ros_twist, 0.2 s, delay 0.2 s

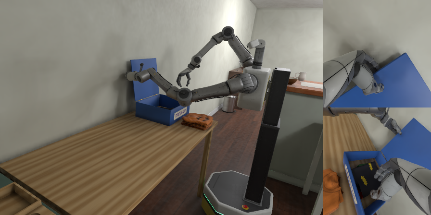R 585 25 1064, -9 -5 -99, 81 58 -10, 38, tips 14 24 134, 24 78 135, 6 78 135, -11 78 131. L 936 265 1136, 41 -91 -8, -89 -42 17, 44, tips 14 -21 134, 25 -81 136, 6 -81 135, -11 -81 131. Base. Camera -85 1692 1426, 44 -84 -31, -87 -48 7

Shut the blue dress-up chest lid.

right_twist: {linear: {x: 0.000, y: 0.000, z: 0.000}, angular: {x: 0.00, y: 0.00, z: 0.00}}
right_gripper: {position: 0.038}
right_thumb: {thumb_x: 0.000, thumb_y: 0.000, thumb_z: 0.000}
right_index: {index_x: 0.000, index_y: 0.000, index_z: 0.000}
right_middle: {middle_x: 0.000, middle_y: 0.000, middle_z: 0.000}
right_ring: {ring_x: 0.000, ring_y: 0.000, ring_z: 0.000}
left_twist: {linear: {x: -0.002, y: -0.002, z: 0.001}, angular: {x: 0.00, y: 0.00, z: 0.00}}
left_gripper: {position: 0.043}
left_thumb: {thumb_x: 0.000, thumb_y: 0.000, thumb_z: 0.000}
left_index: {index_x: 0.000, index_y: 0.000, index_z: 0.000}
left_middle: {middle_x: 0.000, middle_y: 0.000, middle_z: 0.000}
left_ring: {ring_x: 0.000, ring_y: 0.000, ring_z: 0.000}
cmd_vel: {linear: {x: 0.000, y: 0.000}, angular: {z: 0.00}}
